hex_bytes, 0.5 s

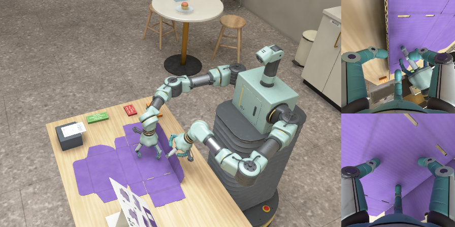R -59 1310 1153, 1 100 1, 90 -1 44, 90, tips 0 -52 146, 48 28 147, -45 26 146. L 57 1239 1098, -48 86 18, -56 -14 -82, 51, tips 0 33 133, 31 -14 134, -28 -17 133. Base. Camera 2127, 3 67 74, 100 -4 0

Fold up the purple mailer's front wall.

8008008008008008007878008008007E37F17FB7FC7F48067F171B6A9800800800A628008008007E27EC7F4800800800800800800
